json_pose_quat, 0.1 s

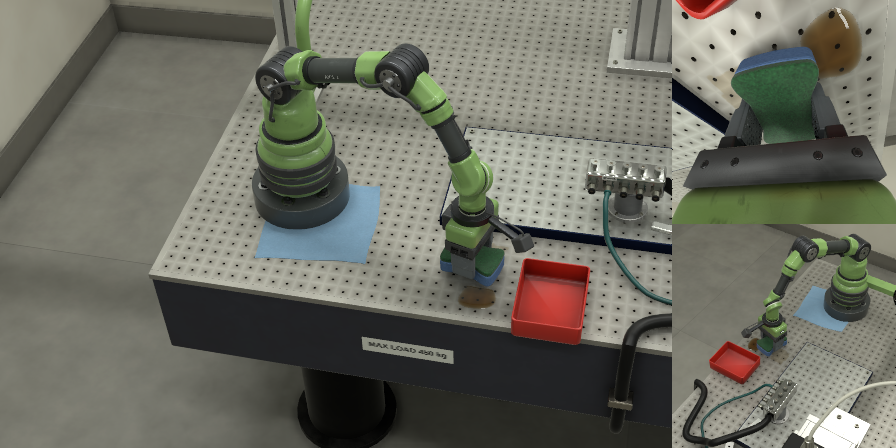R 342 -129 33, 0 0 -100, -28 -96 0, 52. Camera 560 -1381 1343, -25 68 -69, 96 26 -8
{"arm": {"position": [0.342, -0.129, 0.033], "rotation": [0.000, 0.990, -0.141, 0.001], "gripper": 0.052}}

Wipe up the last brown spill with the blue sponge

{"arm": {"position": [0.359, -0.174, 0.021], "rotation": [0.002, 0.990, -0.141, 0.001], "gripper": 0.049}}
